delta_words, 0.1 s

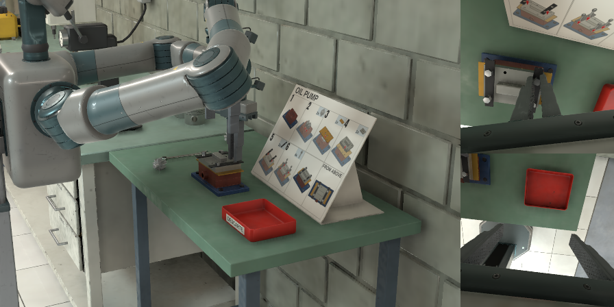R -23 476 1697, 0 100 0, 42 0 -91, 128. L 12 659 1985, 0 100 0, 70 0 -72, 12. Camera 756, 0 31 95, 100 0 0

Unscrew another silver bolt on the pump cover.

R right 0 tipaway 0 L up 1 ccw 12 close 12
